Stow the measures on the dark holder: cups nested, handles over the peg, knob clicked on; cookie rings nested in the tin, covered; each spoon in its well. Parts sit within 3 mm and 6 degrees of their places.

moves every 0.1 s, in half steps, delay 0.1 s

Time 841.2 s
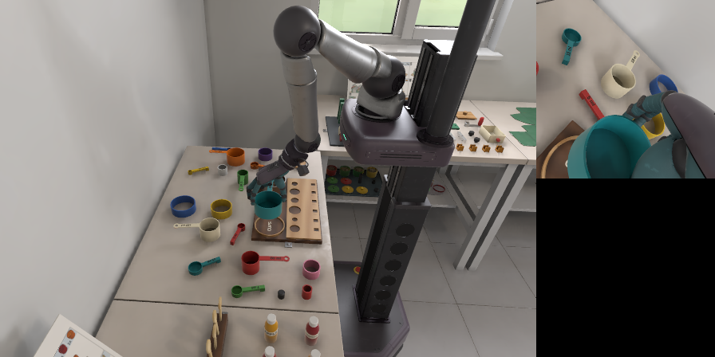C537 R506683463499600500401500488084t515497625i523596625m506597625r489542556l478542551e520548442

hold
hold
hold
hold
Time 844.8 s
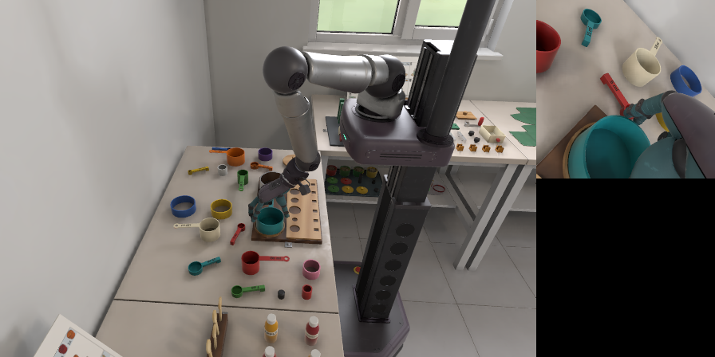C537 R508698462500600500401500486096t515491624i523603625m506603625r490540566l479540559e514567438

R502496504t500498500i500502500m500502500
R502478504
R499458507t500505501i500496501m500495500
R494434525500508500500i500495500m500495500
R486418549498520501500i500497500
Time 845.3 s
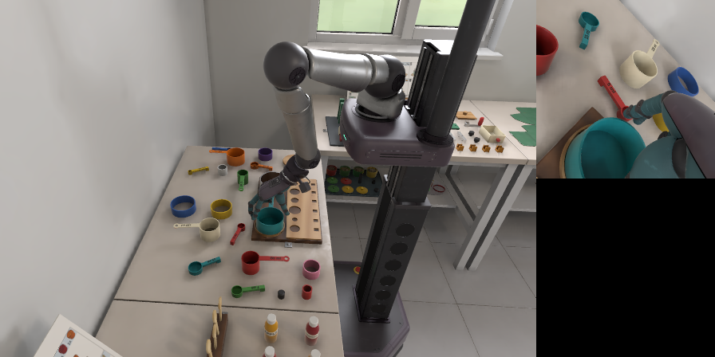C537 R507694462500600500401500486094t515491624i523600626m506602625r490540566l479540559e515565438

R473420582498534501500m500498500e502410559
R463430610498546501500i501504498e494420574
R455450631500554500500i501504498e487440582
R452468642500560500500i501507498m500499500e479458588
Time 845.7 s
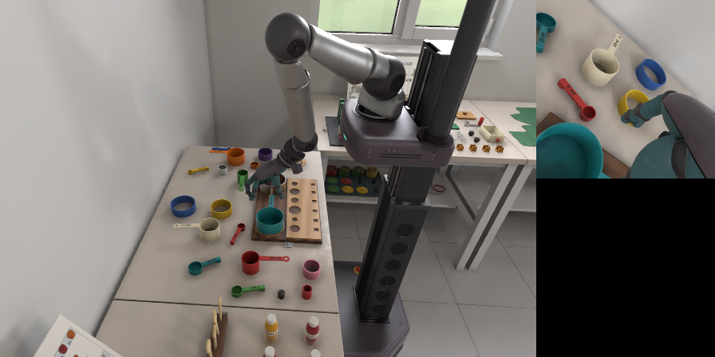C537 R503683474499600500400499503087t515495625i523595627m506599625r490540566l479540559e515552446

R451484649500562500500t500506502i500504499m500496500r500500498l500500499e474476588
R449494650500564500500t500500499i500504498m500500499r501500500l500499500e474488584
R448500653500564500500i500502499m500501500r500500501e474496579
R448502653500564500500i500502498r500500501
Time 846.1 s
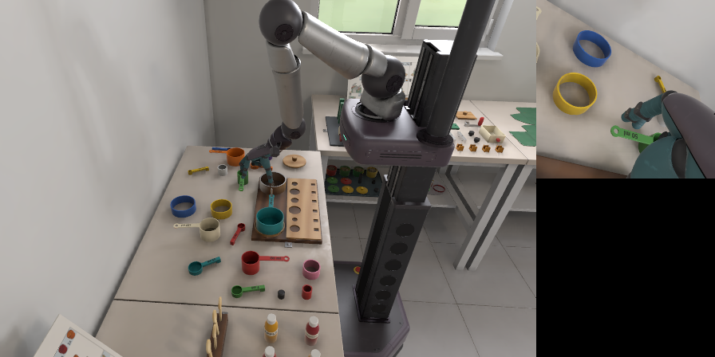C537 R495680496500600500406500535084t515498626i523597627m506597625r490540565l479539559e511547460

R450506652500562500500i500503498
R449508650500562500500t500499500i500504498
R449512650502562499500i501506498
R448514648502564499500i501504498
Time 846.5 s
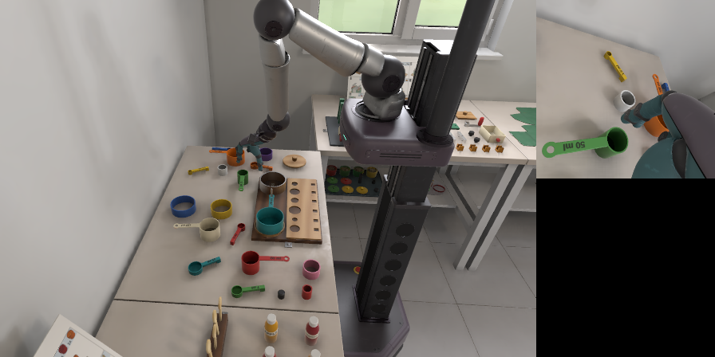C537 R487681518500600499422500563087t515495624i523595627m506599625r490540566l479539559e508547472

R448518648502564499500i501504498
R450522647500562500500
R450528647501562502500i500503498
R452534642501560502500i500504498
